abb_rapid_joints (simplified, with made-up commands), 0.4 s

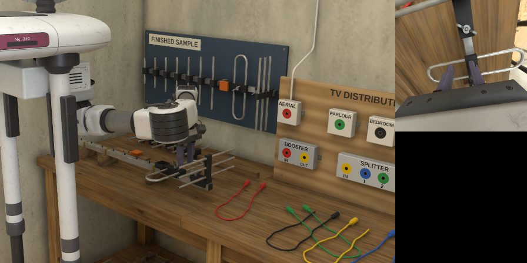R joints 87 97 -86 130 -83 88 -49, 582 -129 96, 1 0 -100, -100 -5 -1, 37. Torso joints 648. Base. Camera -581 -1287 665, 70 66 -27, 69 -72 3
MoveAbsJ [86.5,96.5,-85.9,130.4,-82.5,88.4,-49.0], v10, fine, tool0;
g_MoveTo 36.9;
Set_torso [647.8];
Set_base [0.0,0.0,0.0];

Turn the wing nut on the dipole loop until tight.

MoveAbsJ [84.6,96.3,-85.6,134.5,-82.6,88.6,-43.1], v80, fine, tool0;
g_MoveTo 37.6;
Set_torso [648.8];
Set_base [-0.1,-0.2,0.0];
